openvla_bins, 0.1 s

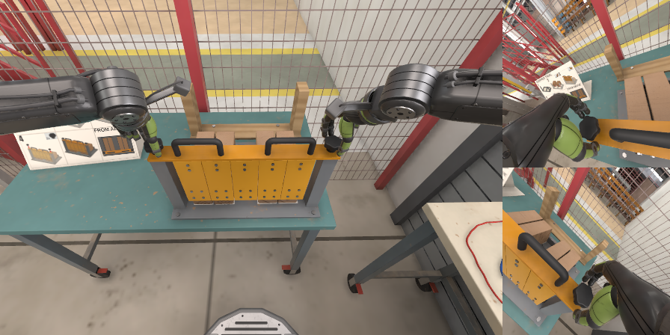R 206 -65 549, 2 64 77, -20 -75 63, 53, tips 15 13 125, 24 81 126, 6 81 126, -10 40 65, -22 40 59. L -243 -59 546, 0 63 78, 55 65 -52, 53, tips 15 -13 124, 23 -81 126, 6 -81 126, -10 -40 65, -21 -39 59. Base. Head 0 50. Camera 684, 0 -64 -77

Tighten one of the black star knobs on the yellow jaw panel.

129 128 128 127 110 106 143 128 128 128 128 128 128 128 128 128 128 128 128 128 128 128 128 128 128 127 110 106 141 128 128 128 128 128 128 128 128 128 128 128 128 128 128 128 128 128 128 128 128
